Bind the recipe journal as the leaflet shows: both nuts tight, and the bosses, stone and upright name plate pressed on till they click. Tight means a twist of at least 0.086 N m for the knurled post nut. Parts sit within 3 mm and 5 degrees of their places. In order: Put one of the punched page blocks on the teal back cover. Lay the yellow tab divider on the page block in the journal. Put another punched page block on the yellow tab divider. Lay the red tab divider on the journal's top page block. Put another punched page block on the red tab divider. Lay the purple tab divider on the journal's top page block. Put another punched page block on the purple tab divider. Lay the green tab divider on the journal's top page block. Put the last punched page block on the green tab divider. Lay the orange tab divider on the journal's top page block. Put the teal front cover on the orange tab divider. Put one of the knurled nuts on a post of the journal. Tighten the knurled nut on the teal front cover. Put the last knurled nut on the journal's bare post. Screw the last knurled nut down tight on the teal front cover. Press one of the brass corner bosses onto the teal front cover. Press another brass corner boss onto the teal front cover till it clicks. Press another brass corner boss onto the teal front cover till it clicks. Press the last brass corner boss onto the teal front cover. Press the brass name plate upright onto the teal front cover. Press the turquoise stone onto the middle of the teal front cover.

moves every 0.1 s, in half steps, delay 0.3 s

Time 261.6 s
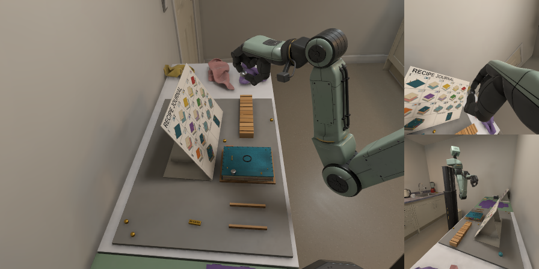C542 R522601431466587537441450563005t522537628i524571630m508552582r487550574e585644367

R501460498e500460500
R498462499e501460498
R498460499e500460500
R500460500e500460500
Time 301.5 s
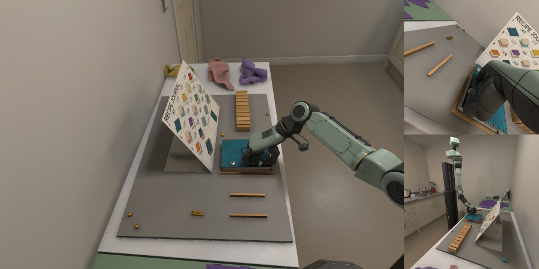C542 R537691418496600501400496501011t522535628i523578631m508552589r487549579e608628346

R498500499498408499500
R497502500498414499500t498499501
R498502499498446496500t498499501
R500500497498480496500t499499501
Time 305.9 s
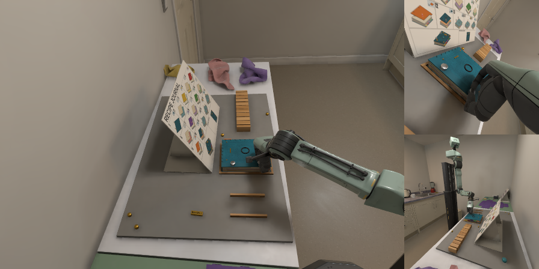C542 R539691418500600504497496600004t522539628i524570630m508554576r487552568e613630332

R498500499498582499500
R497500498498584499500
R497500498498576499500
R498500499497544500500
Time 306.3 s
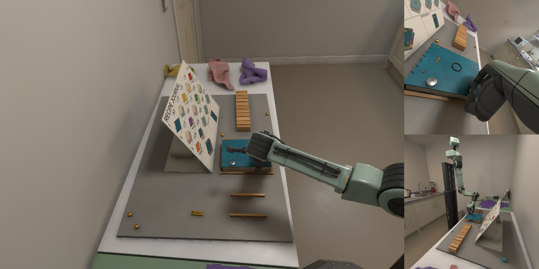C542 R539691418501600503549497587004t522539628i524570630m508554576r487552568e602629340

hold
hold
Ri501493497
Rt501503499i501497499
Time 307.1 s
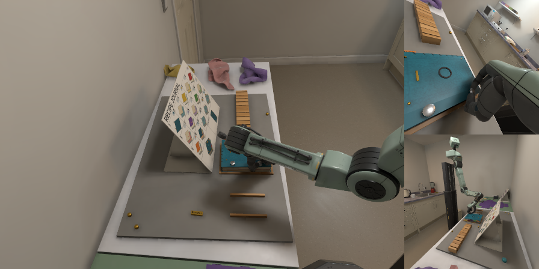C542 R539691417502600502581497558004t522538628i524570630m508554576r487552568e587624349

Rt500498500i500502500
Rt500494501i499506500m500500502r500499502
Rt500495500i499508500m500499507r500498506
Rt500498500i498508500
Rt500501500i499504500m500500507r500499506
R499500502500474500500t500503500m500500507r500499506
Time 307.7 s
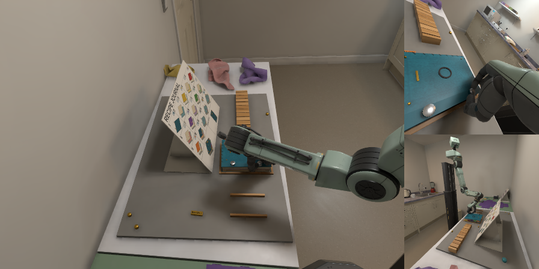C542 R539691417502600502581497558009t522535628i524573630m508554576r487552568e587624349

R500502503500436500500r500499505
R504502501500418500500i500500501m500500504r500499504
R504500501500416500500i500499501r500499502
R502500501502420501500t500502500i500498500r500499500
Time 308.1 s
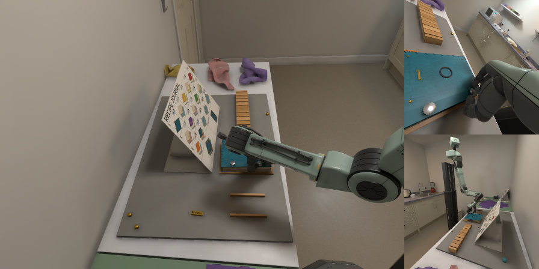C542 R538691417502600502576497565014t522533629i523580630m508553585r487550576e589625347

R500502503502428501500t501505498i501495498m500500497r500500497
R500502503502434501500t501508497i501492497m500500496
R500500503500438503500t500498501i500500501m500500501r500500501
R502498501500446503500
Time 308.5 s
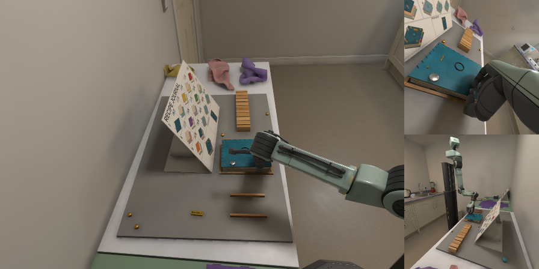C542 R539691418501600502525497597012t522535628i523579630m508553589r487548579e605629338

R500498503502450501500t499495502
R500500503502452501500r500500501
R499502502500454503500t500499500
R500502500499454502500
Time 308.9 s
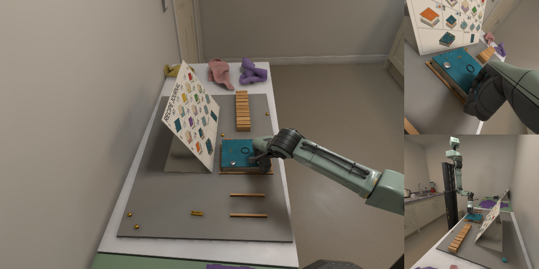C542 R539691418500600503479498598009t523536628i524576630m508552588r487548579e614630332

R500500500500454500500
R499500502500454500500
R499500502500454500500
R499502502500454500500
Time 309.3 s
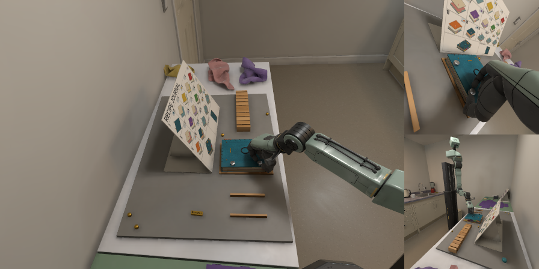C542 R538691418499600502445497583012t522534629i523578630m508553589r487548580e616630330

R499502502499452502500t500501500
R500500500499450502500
R500502500500448500500
R499502502498442499500
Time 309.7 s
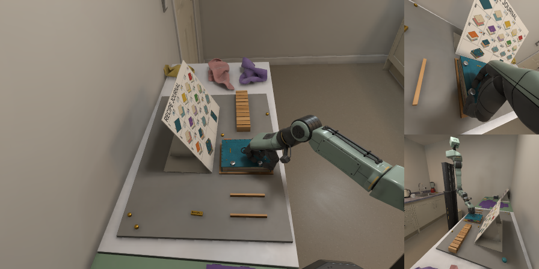C542 R538691419498600502419497559012t522534629i523578631m508553589r487548580e614630332

R499502502498436499500
R497502500498430499500
R497502500498422499500
R498502499498414499500t500499500
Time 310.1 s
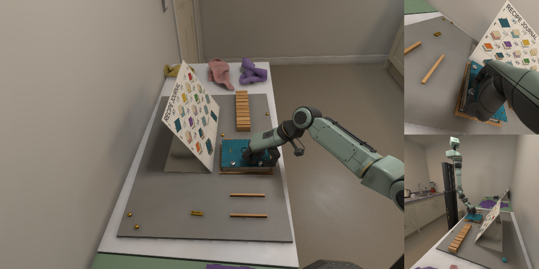C542 R538691418497600501402497522011t523535629i523578631m508553589r487548580e610629340

R498502499498410499500t499499500
R498502499500408497500
R498500499500406497500t498498501
R498502499497424498500
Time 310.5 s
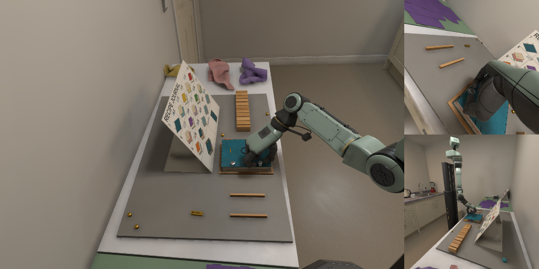C542 R537691418497600500407497464011t523535628i523578631m508553589r487548580e603626357

R498500499497462498500
hold
R501500498500498497500
Rt500500501
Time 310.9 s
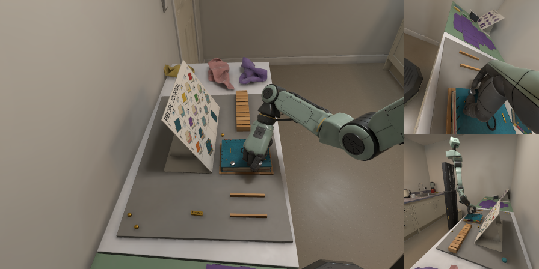C542 R537691418497600498448497414011t522535628i523578631m508553589r487548580e591617375

hold
Rt501503500i500497500
Rt501505500i501495500
hold
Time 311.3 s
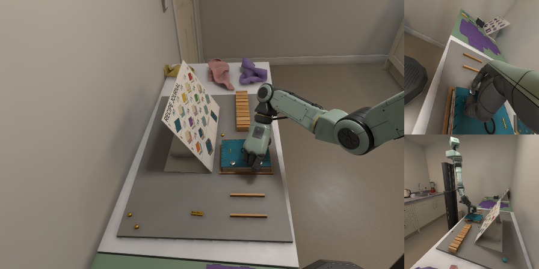C542 R537690418498600498453497412012t521534629i523578631m508553589r487548580e589616376

R501502498t500503500i501495500
Ri500495500
Rt500499499i500497499
Rt501508495i502490494m500500497r500500498
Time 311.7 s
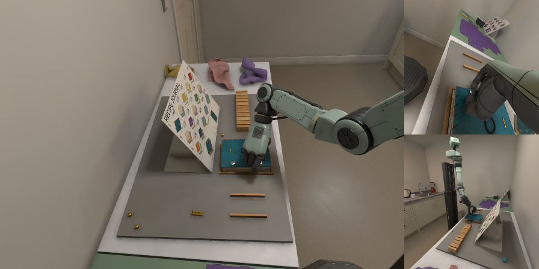C542 R537691418499600498453497412006t522538629i524574631m508553589r487548580e589616376

Rt502517491i503483490m500499496r500500496
Rt503520489i504481488
R502498501t503519490m500500496r500500496
R502498501500518500500t503521490i504480489m500500496r500500497
R500498503500556500500m500500496r500500497
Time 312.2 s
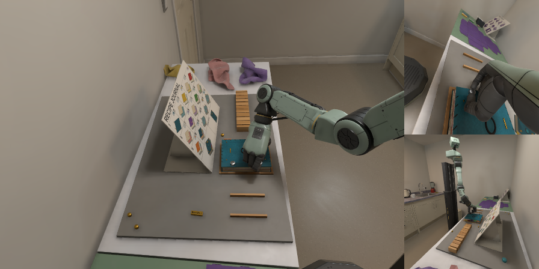C542 R537691418499600498453497412003t522539627i524570630m508553587r487548578e589616376

R502500504502584501500i504479488m500500496r500501497
R503500502502594501500
R503500502502592501500m500500496r500501497
R503500502502588501500
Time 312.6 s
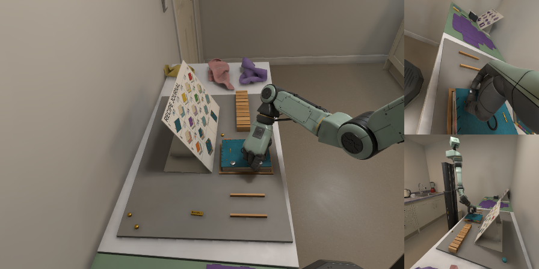C542 R537691418499600498436497423002t522540628i525570630m508552582r487548573e593619372

R503500502502584501500t503521489m500501497r500501497
R503500500502576501500
R503500500502568501500
R502500501502562501500m500501499r500502499
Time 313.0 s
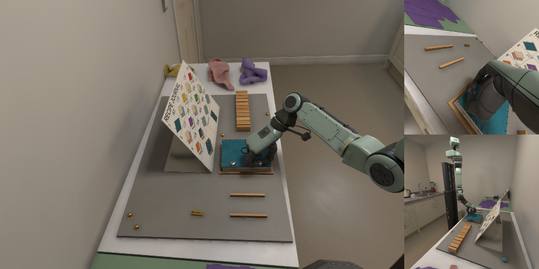C542 R537691418498600499402498481002t522540628i525570630m508552578r487550570e605627353

R502500501502556501500
R502500501503552500500
R502500501501548498500
R502500501500548500500
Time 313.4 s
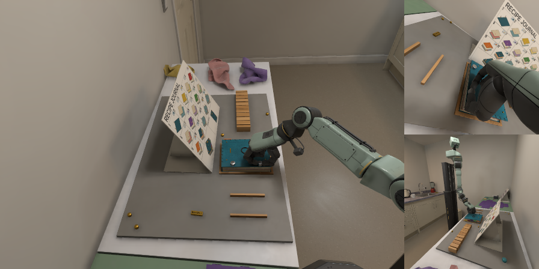C542 R538691418497600500406497534002t522540628i525570630m508553576r487551568e611630338

R500500500500546500500
R501500498500546500500
R501500498500546500500
R500500500500546500500
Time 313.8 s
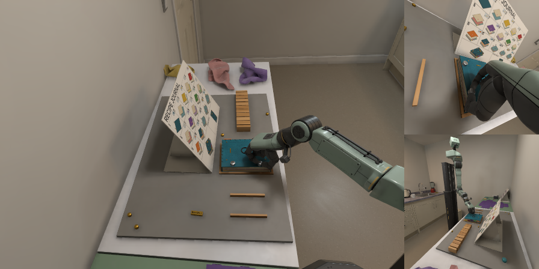C542 R538691418498600502426497567003t522540628i525570630m508554576r487552567e615630331

R501500498500546500500
R501500498500548500500
R500500500498548499500
R501500498498550499500
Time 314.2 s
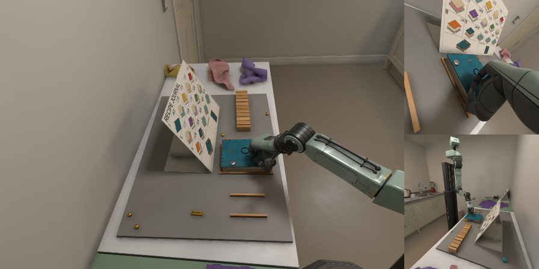C542 R538691418498600503454497589003t522540628i525570631m508554576r487552567e616630330

R501500498500556500500
R501500498498560499500
R501500498498566499500
R500500497498576499500
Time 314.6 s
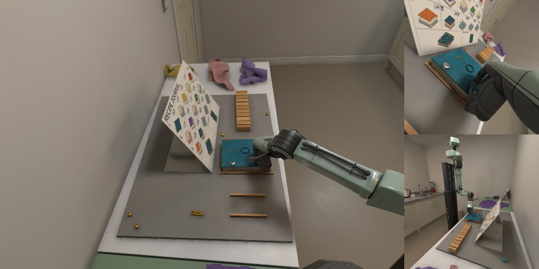C542 R539691418499600503490497599003t522540628i525570631m508554576r487552567e613630332

R500500497498582499500
R498500499498584499500
R498500499498578499500
R500500500497548500500
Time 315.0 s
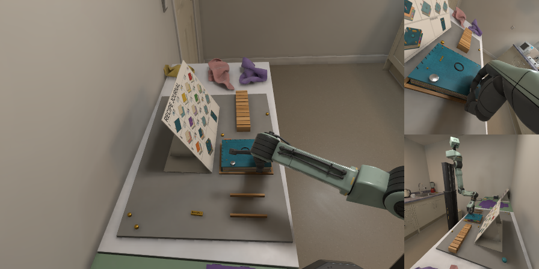C542 R539691418501600504540496591003t522540628i525570631m508554576r487552567e602629339

Rt505521489
hold
hold
Rt503515492i502485491
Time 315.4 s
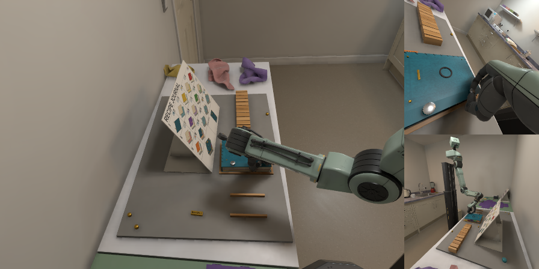C542 R539691417502600503581496559003t521540628i525570631m508554576r487552567e588624348

Rt501505498i501495498
R500500500t499500500i501500500
Rt500499500i501501500
R500500500498500499500i500501500
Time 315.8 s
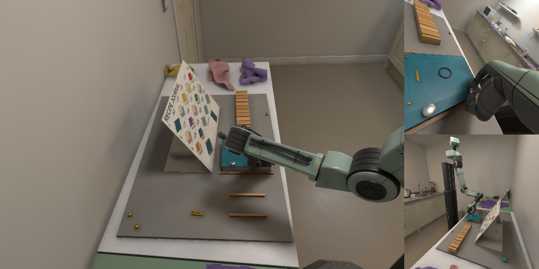C542 R539691417502600503581496558003t522540628i524570631m508554576r487552567e587624349

Rt500499500i500501500
Rt500497500i500503500
Rt500494501i499508499m500499505r500498504
Rt500495500i498508500m500498508r500499506
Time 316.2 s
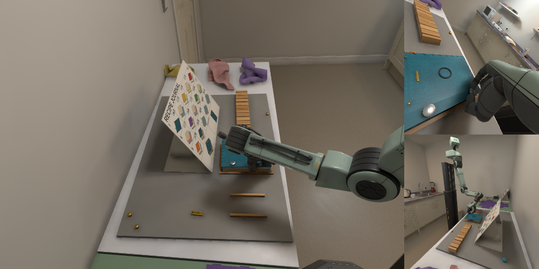C542 R539691417503600502581497558006t522537629i525571631m508554576r487552567e587624349

Rt500499500i498505500m500499510r500499506
R500502500500492500500i499501500m499500507r500499507
R500502500500458500500t501502499m499500506
R500502503499424502500t501502500r500498505
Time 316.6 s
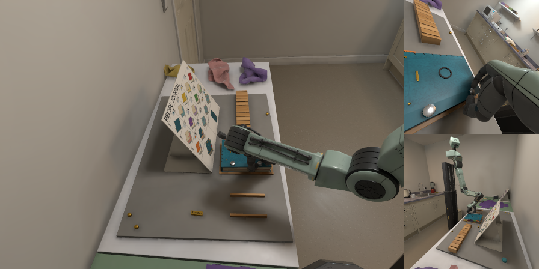C542 R539691417503600502581497558014t522533629i524578630m508553580r487551571e587624349

R504502501499414502500
R504500501502416501500t500502499i500498500
R502500501502424501500t500505498i501495499m500500497r500500497
R499500502502430501500t500508497i501492497m501500496
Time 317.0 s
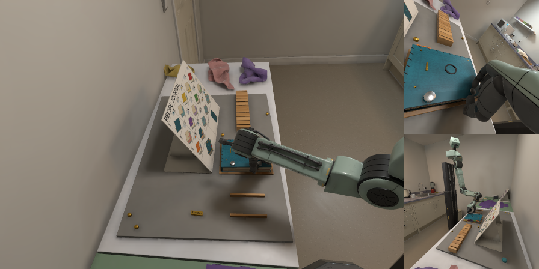C542 R538691418502600502560497580012t522534628i523579630m508552588r487549578e595627344

R498500503502434501500t500498501i500501501m500500501r500500501
R500500503500442503500
R500500503500448503500t500495502i499505502m500500503
R502500501500450503500m500501501
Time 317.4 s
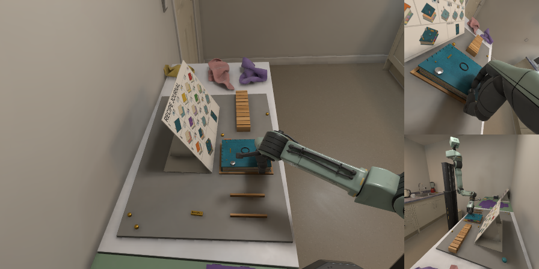C542 R539691418501600502506498600006t523538627i524574629m508552586r487549577e610630335

R499500502502462501500t500499500
R499500502502482501500t500501500
hold
Rt499502499
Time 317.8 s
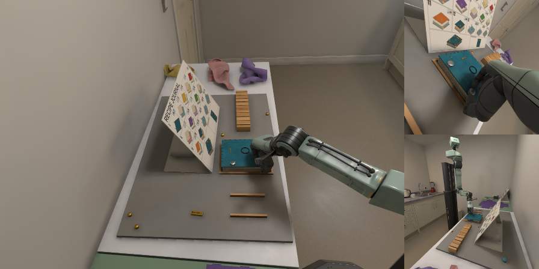C542 R539691418500600502464498593012t522534629i523578630m508552589r487548580e615630331

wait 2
R500500500t499501499i500499500
R498500499i501495500
hold
R500500500500502500500i500495500
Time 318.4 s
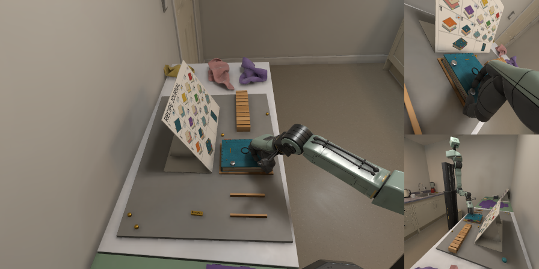C542 R538691418499600503457497590013t523533629i523578630m508553589r487548580e616630330

R501502498500520500500i500495500
R500502497500540500500i500495500
R500500497500548500500t501500500i500499500
R501502498500550500500t501509497i501493496m500500498r500500498
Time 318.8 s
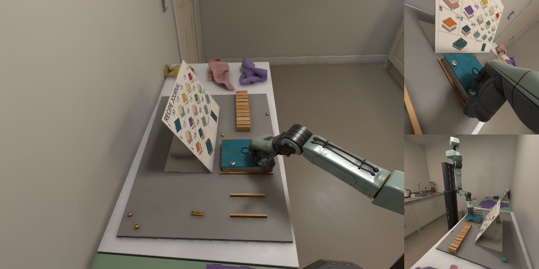C542 R538691418499600503458497591010t522534628i524574630m508553589r487548580e616630330

R502502497498556499500t502517493i503486491m500500496r500500496
R501500496498560499500t503522490i504481488
R501500496501566498500m500500496r500500496
R501500496500574500500t503520490i504479488m500500496r500500497
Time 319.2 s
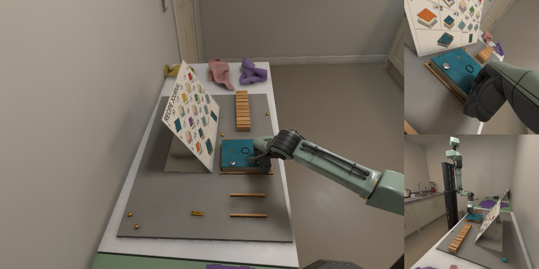C542 R538691418499600503491497600007t522536628i524571630m508553589r487549579e613630332

R500500497498580499500m500500496r500500497
R500500497498586499500m500500496r500501497
R500500497498578499500m500500496r500501497
R500500497498544499500
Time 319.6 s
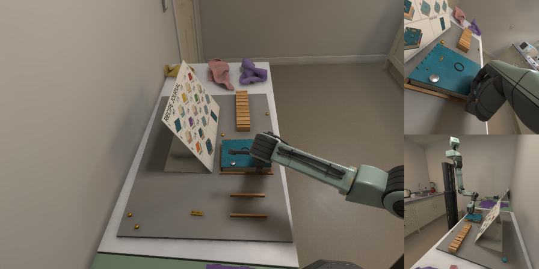C542 R539691417501600503541497591003t522540627i525571630m508553583r487549574e602629339

Rm500500497r500501497
hold
Rm500501498r500501498
Rt503513494i502486492
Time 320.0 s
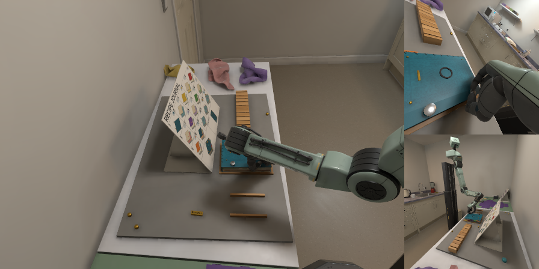C542 R538691417503600502581496558003t520540628i525570630m508553579r487550571e587624349

Rt501503499i501496499m500500501r500500501
Rt500499500i500501500
hold
Rt500499500
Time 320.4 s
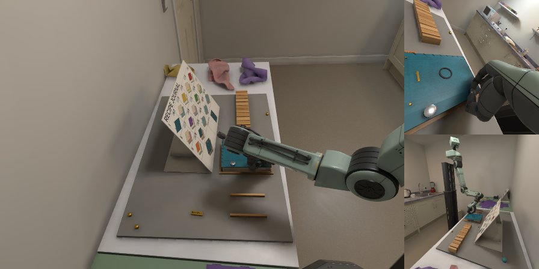C542 R538691417503600502581496558003t520539628i525570630m508554576r487551568e586624349

Rt500499500i500501500
Rt500496500i500503500
Rt501494500i499508499m500499504r500499504
Ri498508500m500500507r500499506
Rt502499501i498507500m500500507r500498507
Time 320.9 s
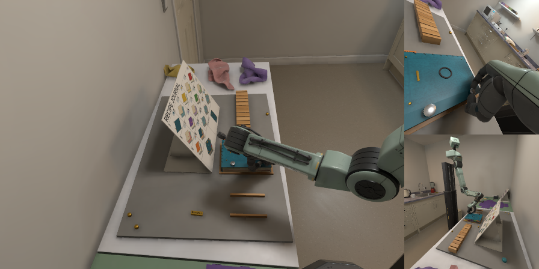C542 R539691417503600502581497558006t520537628i525572631m508553578r487550569e587624349

R500500500500490500500t501502501i498504501m500500507r500499506
R500500503500454500500m500500505
R502502504500424500500m500500504r500500503
R504502501499416502500i499500500
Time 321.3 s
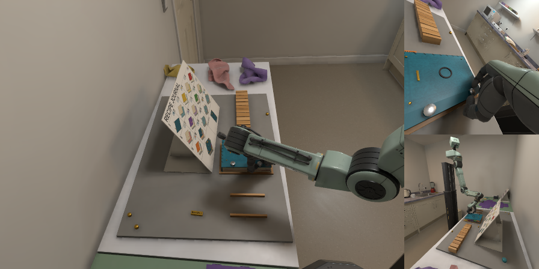C542 R539691417503600502581497558015t521532628i524579630m508553584r487549575e587624349

R504500501500416503500t501502499i500499499
R500500503502424501500t501508497i501492497m500500497r500500497
R498502503502430501500t501513495i502487495m500500496
R499502502502436501500t501513495i502487495r500500496
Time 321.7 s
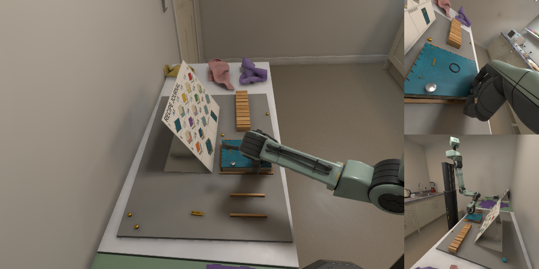C542 R539691417502600502545497589013t522534629i523581630m508552589r487548580e600628341

R500498503502444501500t499495502i499504503m500499500r500500499
R500498503500448503500t499493502i499506504m500500503r500500503
R500500503500450503500t499492502i499507504
R500500503500462503500t500496501i500503501m500500503
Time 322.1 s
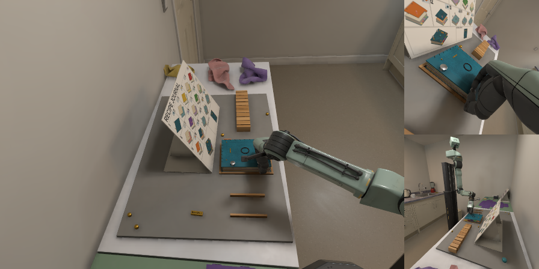C542 R538691418501600503493498600003t523540627i524573627m508552586r487548577e612630333

Rt500499500m500500502
R500502500502496501500t500501500
Ri499500500
Rt500501500
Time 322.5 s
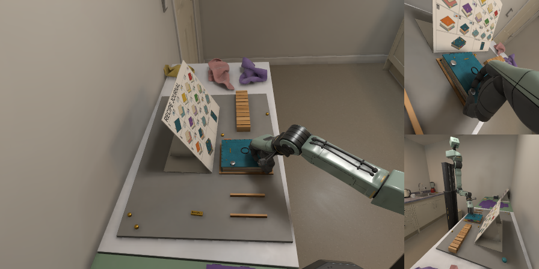C542 R538691418499600502458497591013t522533629i523579631m508552589r487548579e616630330

Rt500503500i500496500
Rt500500499i501495500
Ri501495500
R497500500i501495500
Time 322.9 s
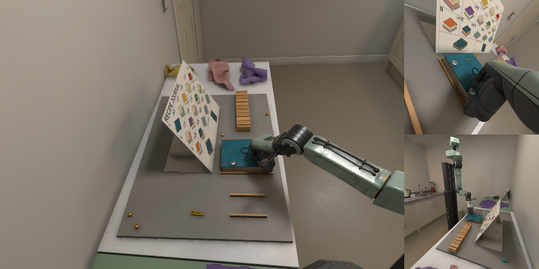C542 R538691418499600503457496590012t522534629i523579631m508552590r487548579e616630330

Ri500495500
R500500500i500495500
Rt500504499i500497498m500500499
Rt501513496i502490494m500500497r500500497
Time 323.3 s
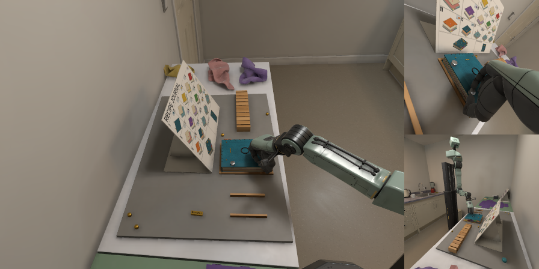C542 R538691418499600503457496590009t522534628i524573631m508552590r487548579e616630330

Rt502520492i504483489m500499496r500500496
Rt502519491i504482489m500500496
Rt502520490i504480488m500500496r500500497
Ri504479488m500500496r500500497
R500500500498512499500m500500496r500500497
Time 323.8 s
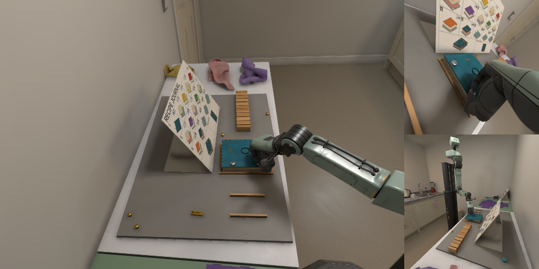C542 R538691418499600503457497590003t523539627i524570629m508552587r487549577e616630330

R500502497498532499500i504479487m500500496r500501497
R500502497500546500500m500500496r500501497
R500502497500550500500
R500502497500556500500m500501497r500501497
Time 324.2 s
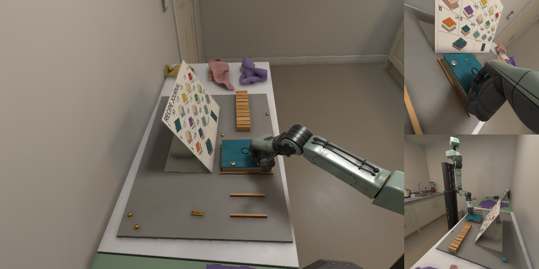C542 R538691418499600503460497592002t523539628i525570630m508552582r487549573e616630330

R500502497498560499500
R500502497498564499500
R500502497498570499500m500501499r500501498
R500502497498578499500
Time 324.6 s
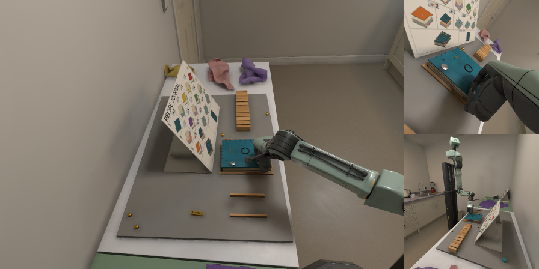C542 R539691418500600504497496600002t522539628i524570630m508552578r487550570e612630333

R498502496498586499500
R498502496498586499500
R498500499498560499500
R498500499
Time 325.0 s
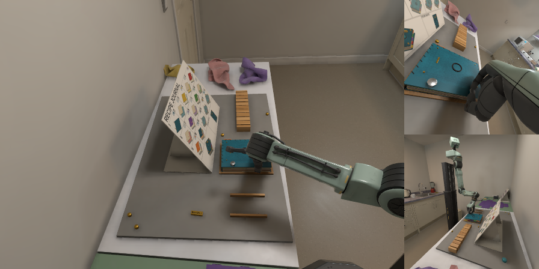C542 R539691417501600503549497587003t522539628i524570630m508554576r487551567e599628341

R498500499497504500500
hold
Rt503517491i504482489
Rt501507497i501492496
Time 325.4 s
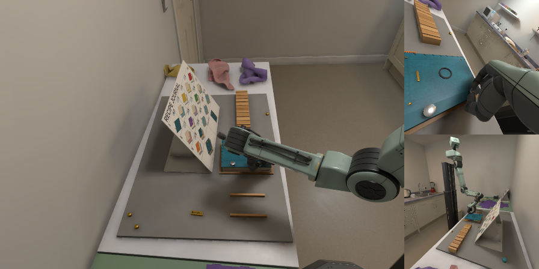C542 R539691417503600503581496558003t521539628i524570630m508554576r487551567e587624348

Rt500499500i500499500
Ri500501500
Rt500499500
Rt500499500i500501500
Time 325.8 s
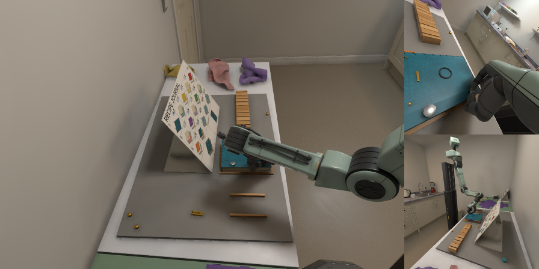C542 R539691417503600502581497558003t522539628i524570630m508554576r487551567e587624349

Rt500497500i500502500
Rt500494500i499506499m500499503r500499502
Rt501496500i499507499m500499507r500498506
Rt501499501m500498509r500497508
R500500500500498500500i500501500m500499508r500498508
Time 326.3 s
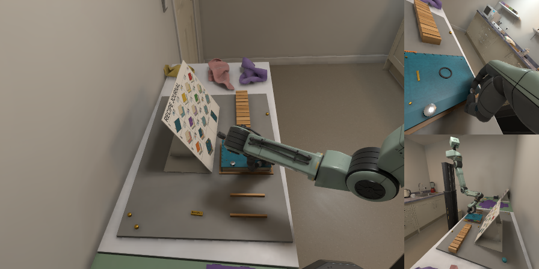C542 R538691417503600502581497558007t521537628i524573631m508554576r487551567e587624349

R502500501500468500500m500500506r500500507
R502500501500432500500t500501500m500501504
R504500501500416500500
R504500501502416501500r500500501
